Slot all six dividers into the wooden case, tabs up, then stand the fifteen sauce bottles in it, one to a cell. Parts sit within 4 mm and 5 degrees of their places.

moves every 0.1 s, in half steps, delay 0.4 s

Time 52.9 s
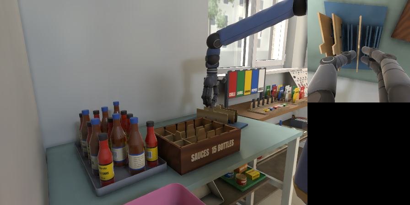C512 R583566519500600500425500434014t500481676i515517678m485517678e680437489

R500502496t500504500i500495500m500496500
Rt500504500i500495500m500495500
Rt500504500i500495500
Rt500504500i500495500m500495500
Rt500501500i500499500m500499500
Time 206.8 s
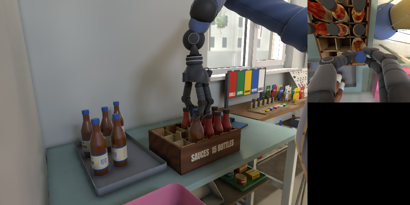C512 R538549418503600497548496412014t500482675i515518677m485519677e589416503

Rt500493501
Rt500493502
Rt500495501m500502500
Rt500499500i500501500
Rt500501500
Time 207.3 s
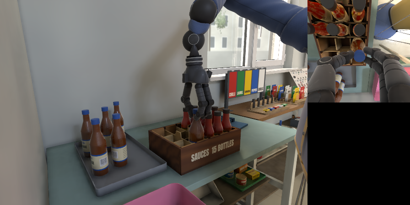C512 R538550418503600497548496412027t500475676i515524677m485524678e589416503

Rt500502500
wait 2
R502484496t500498500i500503500m500502500
R502468496e522484501
R500444496e536470499
R496428498500502500500i500501500e542464494
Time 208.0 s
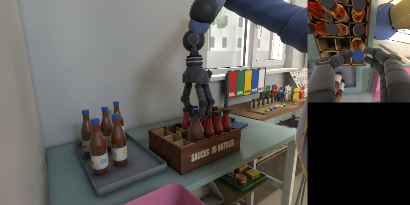C512 R538550418503600497548496412033t500471677i515526678m485527678e589416503

R480428497500506500500e532468491
R458444496500510500500e507478486
R428466497502518500500e475492477
R408486498502524500500e451502474
R398496496502528500500e439508470
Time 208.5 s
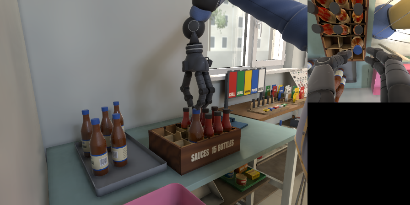C512 R537536418503600497546496411037t500469677i515529678m485529678e596408501

R396498496502528500500e439510468
R394498496502530502500e437514464
R396498496502530504500e437516464
R396498496504530504500e437516462
R392498496504530504500e436518458
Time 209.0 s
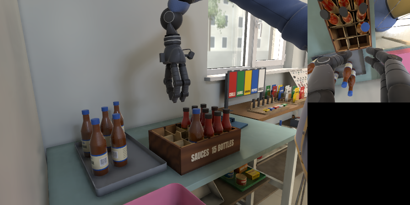C512 R513532417503600497526497404037t500469677i515529678m485529678e584408493

R394500496502528502500e436520458
R394498496502528504500e438520458
R400500496502528504500e440522458
R412506495502524504500e444526460
R434518497502518504500
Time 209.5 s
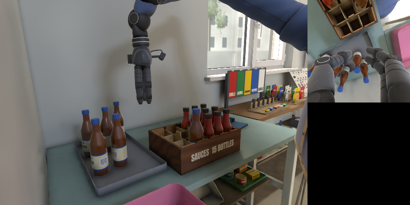C512 R485532417502600498500499400037t500469677i515529678m485529678e567411482

R460530498502512502500
R482528499
R494520498
R502510498
R502506496500500502500
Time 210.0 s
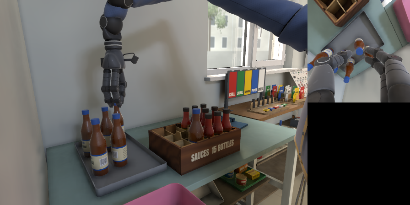C512 R464536417501600499481500402037t500469677i515529678m485529678e555417473

hold
hold
hold
R502510498
R502524498502500502500
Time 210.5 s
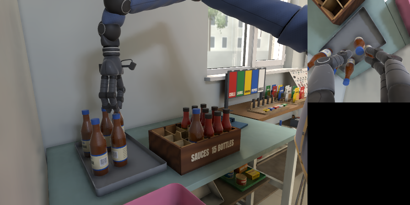C512 R463539416500600499480499402037t500469677i515529678m485529678e553420473

R500540498
R500544496t500505500i500496500m500496500e484524503
R502538496t500512500i500489500m500488500
R502522496t500512500i500489500
R502510498t500507500i500489500m500489500
Rt500506497i500496498m500496498
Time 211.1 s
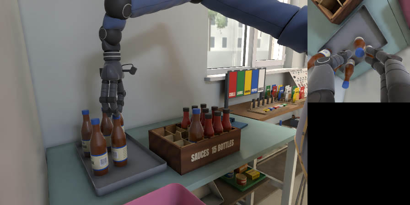C512 R463545417499600500480500402037t500469677i515529678m485529678e551424474

R500500496t500516492i500491496m500490495
Rt500524488i500486493m500484492
Rt500517492i500490496m500487495
Rt500517493i500489496m500486495
R502494498
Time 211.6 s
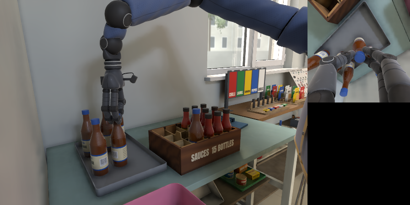C512 R463550417499600500480500402016t500480677i515518678m485519678e550425475

R502482498
R502466498t500518493i500488496m500485495
R506434498t500520491i500486494m500482493
R514406499500504500500t500522490i500483494m500480492e530454495
R540404504500510500500t500523488i500482492m500479491e546450510
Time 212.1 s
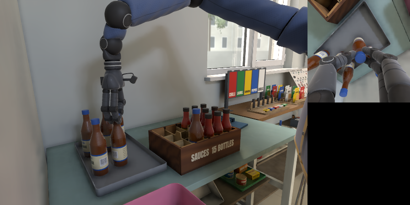C512 R463550417499600500480500402014t500482675i515518677m485519677e550425475

R566420511500514500500t500524488m500478491e559460532
R587438519500518500500e568472547
R597446522498522500500e576476555
R603450522498524500500e580478555
R605450520500524498500e582480553
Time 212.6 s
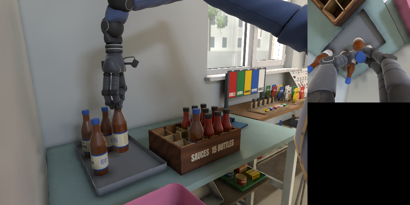C512 R469533418499600500476500403013t500483675i515517677m485519677e561414478

R603448518500524498500e584482549
R603450518498524498500e588484549
R603450520498522498500e592486547
R603450520498522498500e594488542
R601452520500522498500e592492539
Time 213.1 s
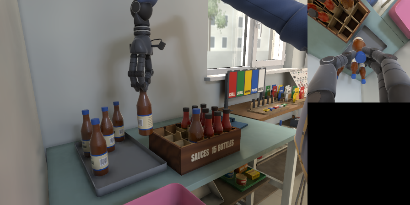C512 R495520424497600500457499410013t500483675i515517677m485519677e584408492

R593462516500522498500e585494533
R570490511500516498500e569492521
R546520506500510498500e544490508
R522546503500506498500e512504510
R508558500e489520516
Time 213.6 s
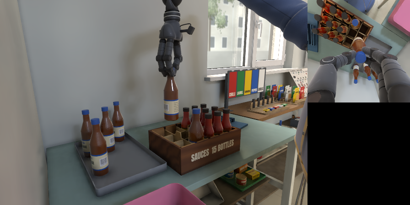C512 R522508430497600499439497420013t500483675i515517677m485519677e608405503

R502548498e485524517
R502526498e492518512
R502508496e498510508
R502500496e502506506
Re502504506
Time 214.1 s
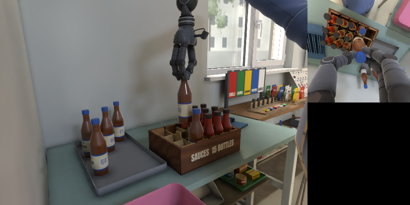C512 R530518432497600499434498425013t500483675i515517677m485519678e610406506

hold
hold
hold
R502498498
R502502498
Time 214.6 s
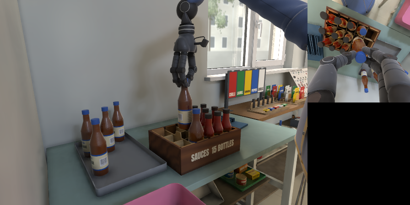C512 R530521432497600499434498425013t500483675i515517677m485519678e609407506

R502508498500500502500
R500510498t500523489i500482493m500477490
R502518498e496514508
R502528496e490516510
R502538496e486522513
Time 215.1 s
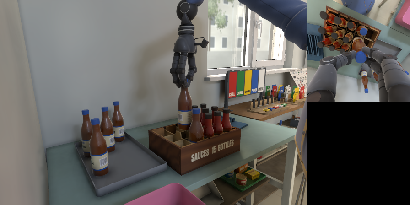C512 R530522432497600499434498425013t500483675i515517677m485519678e609408507

R500542496e482526513
R500544498e481530515
R502546498e481530515
R502544498e482528513
R502540498e482528513
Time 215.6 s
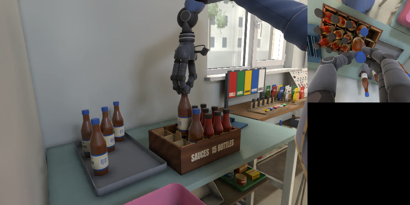C512 R530531432497600499434497425013t500483675i515517677m485519678e605412508

R500532496e484524511
R500524496e490518508
R500516496e494514508
R502510498e498512508
R502506498e500510506
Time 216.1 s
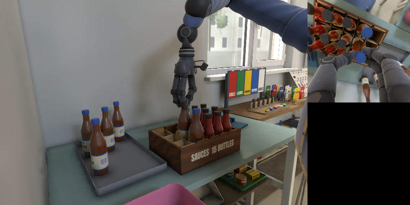C512 R531544432497600499434497425013t500483675i515517677m485519678e599419511

R502502498e502508506
R500498498e502506506
R500500496t500517493i500486495m500482493e502504506
Rt500506498i500495499m500494498e502504504
Rt500499500i500501500m500501500
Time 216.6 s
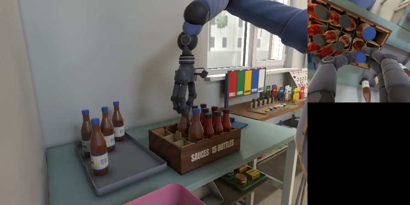C512 R530549432496600499434497425013t500483675i515517677m485519678e597421511

Rt500498500i500502500m500502500
Rt500497500i500503500m500503500
Rt500497500i500505500m500504500
Rt500493500i500508500m500507500
Rt500492500m500505500
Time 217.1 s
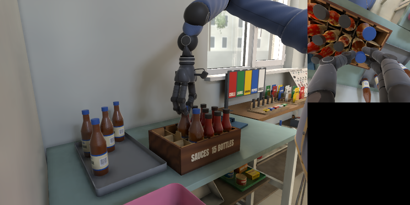C512 R530549432496600499434497425016t500480676i515518677m485520678e597421511

Rt500492500
Rt500496501i500502501
Rt500500501
hold
Rt500502500
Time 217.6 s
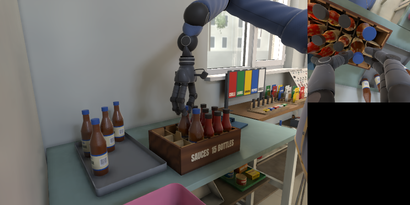C512 R530550432496600499434497425033t500471676i515526677m485527678e596421511

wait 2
R500484498t500498500i500502500m500502500
R500468498
R500442498e532472497
R496424500e540464492
R480426509500502500500e532470493
R459444518e512484494
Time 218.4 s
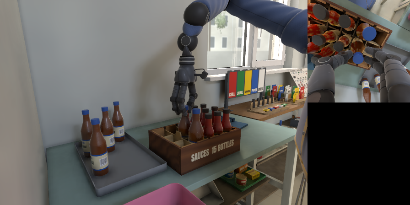C512 R530548432496600499434497425035t500471677i515528678m485528678e598420511

R433470533500504498500e488498492
R414488545500506498500e470506491
R406498550502508498500e458512490
R404500550502506500500e455512488
R404500548502506500500e453512484
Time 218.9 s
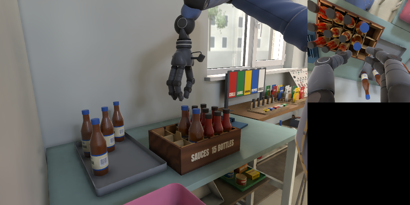C512 R524532435496600499433497426037t500469677i515529678m485529678e602413508

R404498550502506502500e451510482
R406498550502506502500e447514480
R404500550502506500500e443514476
R404500550502506500500e441514470
R402500550504506502500
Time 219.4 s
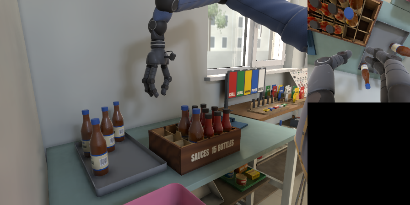C512 R499532449499600499429498430037t500469677i515529678m485529678e590415504

R404500550504508502500
R404498550e433522463
R408500548502506500500e430524459
R416504543502506500500e432524457
R437518530
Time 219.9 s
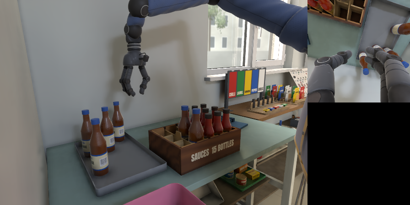C512 R473532463500600499425499434037t500469677i515529678m485529678e575419495

R459530520502502502500
R480528509
R494522502502502502500
R500510496
R502504494
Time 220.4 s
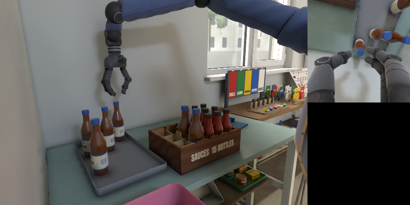C512 R452536474501600499422500437037t500469677i515529678m485529678e560425487

hold
hold
R500498498
hold
hold
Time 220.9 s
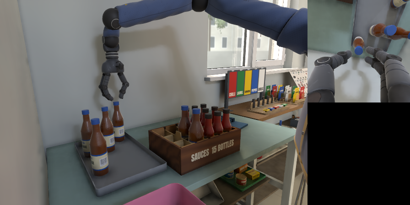C512 R451539475500600500422500438037t500469677i515529678m485529678e559427487

hold
R504508500
R506522500
R506538500
R502542498t500505500i500495500m500496500
R502534498t500512500i500488500m500488500
R502522498t500512500i500488500
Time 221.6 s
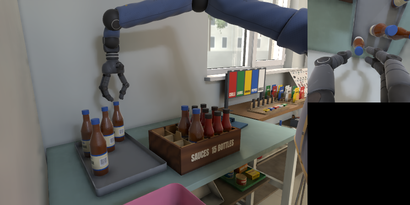C512 R451542475500600500422500438037t500469677i515529678m485529678e559428488

R502510496t500508500i500493500m500493500
Rt500506497i500495498m500496498e494502494
R502500498502500500500t500515492i500489494m500490495
Rt500523488i500482491m500483492
hold
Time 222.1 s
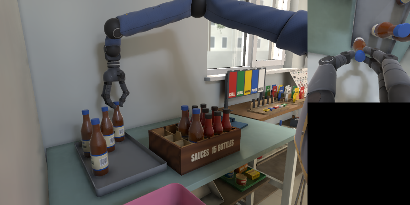C512 R452550475500600500422500438017t500480677i515520679m485519678e558433491

Rt500522489i500483493
Rt500523489i500481493m500482493
hold
R500494496
R500494498
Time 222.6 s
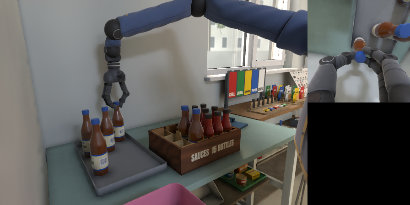C512 R452551475500600501422500438013t500482675i515518677m485518676e558432490

R500494498
hold
hold
R502482496
R502466496
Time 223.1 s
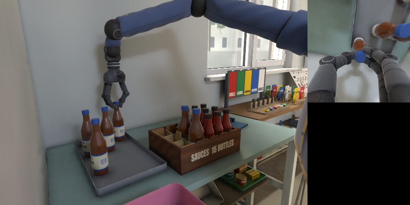C512 R452550476500600500422500438013t500482675i515518677m485518677e558432490

R504438496
R512418492
R533412483
R557424474500500502500e548456512
R577438467e561458524
R587444463e567464529
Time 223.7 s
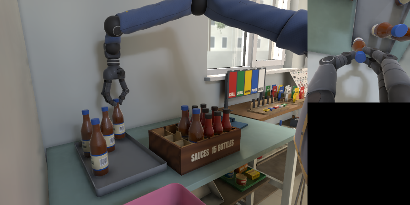C512 R452543475500600501422500438013t500482675i515518677m485518677e561427489

R590448459e567468529
R592450456498500500500e569470527
R590448457e569472523
R590448459e567474521
R592446458e569476519
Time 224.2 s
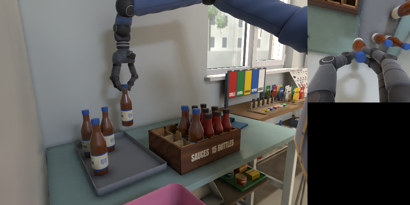C512 R469526468498600501422499438013t500482675i515518677m485518677e578415496

R592446458498500500500e571476519
R592448458e571478517
R592450458e570474511
R588462459e574460495
R583478461e568466495
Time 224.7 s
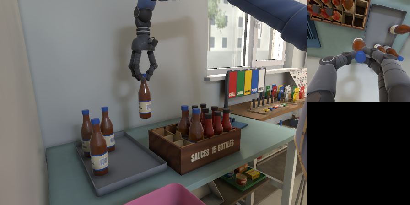C512 R493514458497600501422498438013t500482675i515518677m485518677e598408501

R567508467498498500500e544494510
R547540476e519520525
R526558487498500498500e497530526
R512558494e485530521
R504538494e489524516
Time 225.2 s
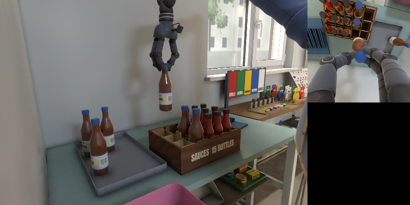C512 R517506449496600500422497438013t500482675i515518677m485518677e616400502

R502518494e494516512
R504506496e498510508
R502500498e500506506
Re502504504
hold
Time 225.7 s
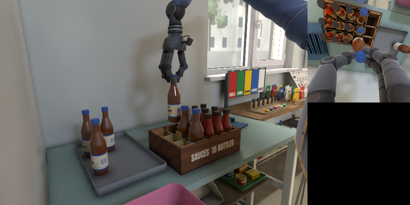C512 R521520447497600499422497438013t500482675i515518677m485518677e613406507

hold
hold
R502498496
R502502496
R500510496
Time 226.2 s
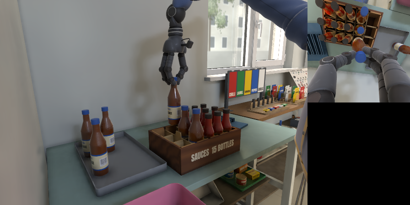C512 R522521447497600499422497438013t500482675i515518677m485518677e613406507

R500514498
R500522498
R500528498
R500536496e484520509
R502542496e482522509
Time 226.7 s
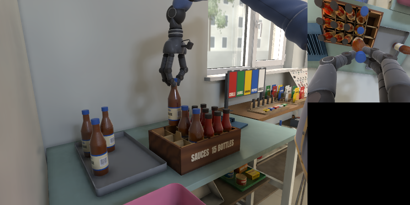C512 R521523447497600499422497438013t500482675i515518677m485518677e612408508

R502546498e480526511
R502546498500500500500e480528513
R502544496e480528513
R502538496e482526511
R502530498t500522490i500480491m500481492e486524509
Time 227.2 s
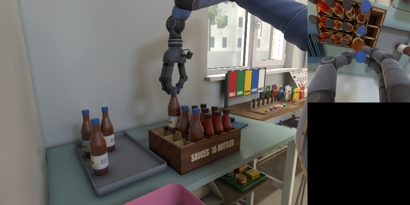C512 R521534447497600499422497438013t500482675i515518677m485518677e607413510

R500524498e490520508
R500518498e494516508
R502512498e496512506
R502506496
R500500496
